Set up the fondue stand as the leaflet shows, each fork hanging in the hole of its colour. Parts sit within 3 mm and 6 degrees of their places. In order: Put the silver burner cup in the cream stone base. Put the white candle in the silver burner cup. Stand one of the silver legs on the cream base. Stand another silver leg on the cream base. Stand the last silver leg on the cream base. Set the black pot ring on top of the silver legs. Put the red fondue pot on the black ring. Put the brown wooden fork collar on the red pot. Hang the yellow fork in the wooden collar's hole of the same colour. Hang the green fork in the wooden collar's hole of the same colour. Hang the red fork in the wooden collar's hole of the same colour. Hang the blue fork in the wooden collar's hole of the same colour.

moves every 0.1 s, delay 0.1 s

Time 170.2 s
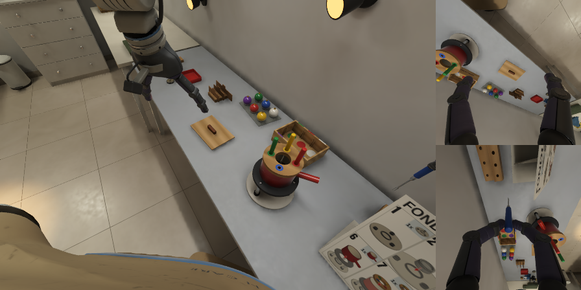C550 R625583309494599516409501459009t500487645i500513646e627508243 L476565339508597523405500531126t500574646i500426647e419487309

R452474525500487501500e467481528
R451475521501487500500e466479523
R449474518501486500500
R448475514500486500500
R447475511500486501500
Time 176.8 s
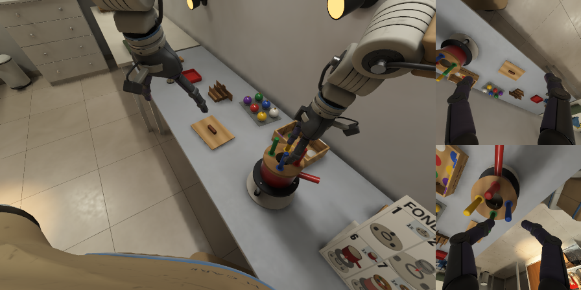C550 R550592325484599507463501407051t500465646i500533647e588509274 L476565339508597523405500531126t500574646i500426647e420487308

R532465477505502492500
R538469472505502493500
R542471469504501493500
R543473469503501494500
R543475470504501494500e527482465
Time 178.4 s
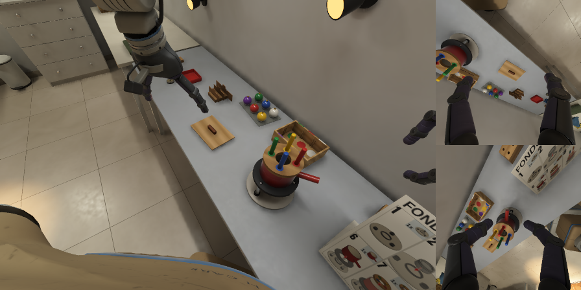C550 R590565299508597523462524411055t500464646i500536647e614487238 L476565339508597523405500531126t500574646i500426647e420487309

R498499499
hold
hold
hold
hold
hold
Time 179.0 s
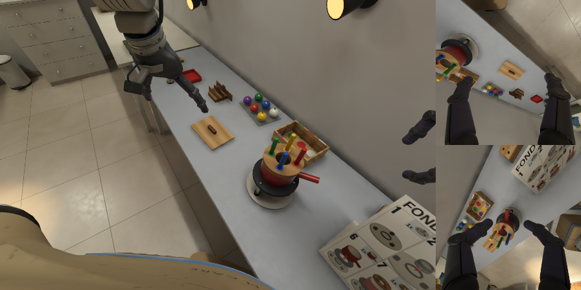C550 R590565299508597523462524411055t500464646i500536647e614486239 L476565339508597523405500531126t500574646i500426647e420487309

hold
hold
hold
hold
hold
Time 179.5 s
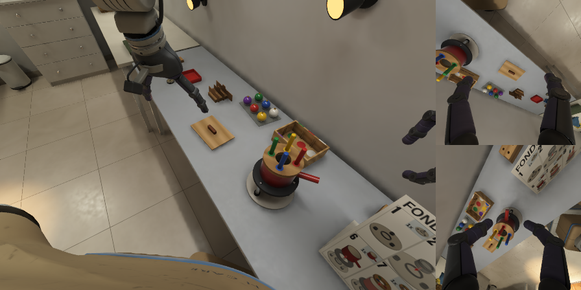C550 R590565299508597523462524411055t500464646i500536647e614486239 L476565339508597523405500531126t500574646i500426647e420487309

done
